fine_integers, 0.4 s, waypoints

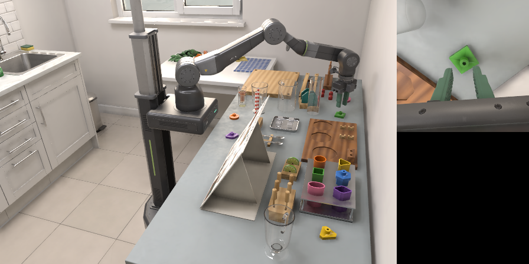R 771 219 919, 0 -1 -100, 67 75 0, 31. Base. Camera 693 -1446 1685, -33 80 -50, 94 35 -6
77136,21931,91923,11192,29317,-81,3089,0,0,0

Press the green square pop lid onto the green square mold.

77140,22301,91008,11191,29318,-19,3089,0,13,2
